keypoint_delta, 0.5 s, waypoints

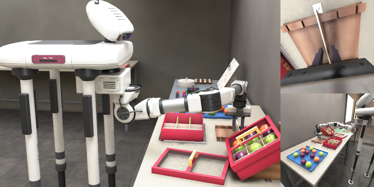R 497 595 1651, 0 100 0, 99 0 -16, 27. Base. Camera 1481, 0 24 97, 100 1 0

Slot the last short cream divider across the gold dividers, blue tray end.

R500500500527500496473500504 B500500500
